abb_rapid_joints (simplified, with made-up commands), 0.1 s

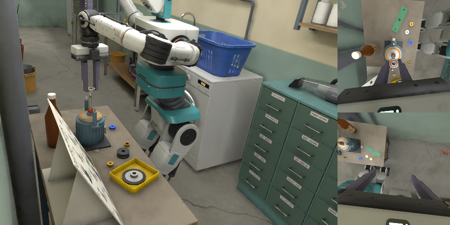R joints -17 131 53 101 136 -106 44, 340 -279 1206, 0 0 -100, 0 -100 0, 128. L joints 104 39 -88 104 104 -98 -12, 431 156 1015, -1 0 -100, -98 -21 1, 31. Torso joints 342. Base. Camera 699 1192 1432, -47 -77 -43, -87 48 11
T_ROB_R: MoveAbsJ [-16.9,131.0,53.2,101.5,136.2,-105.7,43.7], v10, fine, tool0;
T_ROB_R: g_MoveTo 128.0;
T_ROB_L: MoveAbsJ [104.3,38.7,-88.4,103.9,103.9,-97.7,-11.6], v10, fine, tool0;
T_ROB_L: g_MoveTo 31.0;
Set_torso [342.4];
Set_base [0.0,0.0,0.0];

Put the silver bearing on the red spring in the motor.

T_ROB_R: MoveAbsJ [-16.9,130.9,53.1,101.6,136.2,-105.7,43.8], v10, fine, tool0;
T_ROB_L: MoveAbsJ [103.9,38.5,-88.6,104.1,103.1,-97.1,-11.7], v60, fine, tool0;
T_ROB_L: g_MoveTo 0.0;
Set_base [0.0,0.1,0.0];
